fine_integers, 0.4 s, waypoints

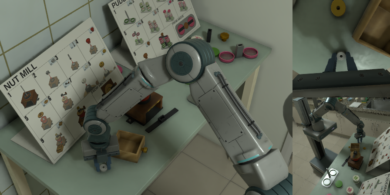R 570 139 19, 0 0 -100, -49 -87 0, 24. Camera -113 550 1095, 54 -47 -70, -67 -74 -1
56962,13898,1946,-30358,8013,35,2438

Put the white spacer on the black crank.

57863,11702,8733,-30353,8019,36,0
